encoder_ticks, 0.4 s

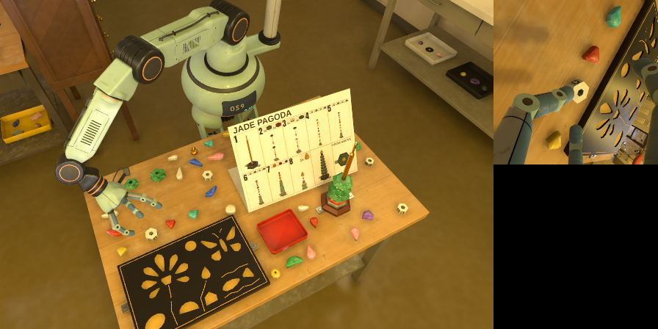R joints 64 70 56 43 74 -96, 352 -487 60, 41 45 -79, 88 6 48, 79, tips 0 -11 147, 66 38 147, -47 27 146. Torso joints 270. Base. Camera 991 -418 1029, -55 26 -79, 44 90 -2
2778,2840,2684,2541,2891,953,79,0,-11,147,66,38,147,-47,27,146,270,0,0,2048

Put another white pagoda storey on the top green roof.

2753,2846,2703,2559,2857,954,78,0,-11,147,66,38,147,-47,27,146,270,0,0,2048
